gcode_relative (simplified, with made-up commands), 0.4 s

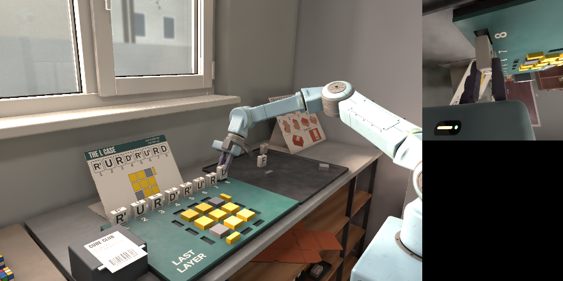R 681 43 73, 0 50 -87, -100 0 0, 18. Camera 40 817 445, 65 -71 -26, -73 -68 1

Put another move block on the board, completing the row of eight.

G91 G1 X0.1 Y-0.7 Z-9.1 A-0.3 B1.1 C0.1 S0.0
